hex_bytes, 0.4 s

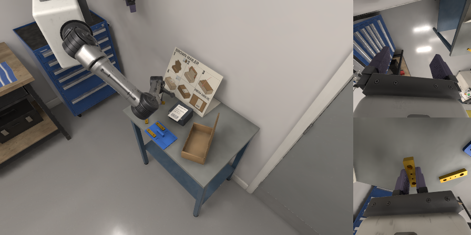R -127 1040 934, 0 100 0, -16 0 -99, 18. L -320 675 1481, 0 100 0, 39 0 -92, 94. Base. Camera 1949, -1 79 61, 100 1 0

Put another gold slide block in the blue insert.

870C9377A8057F9AE9E51800800800800800800000800800800
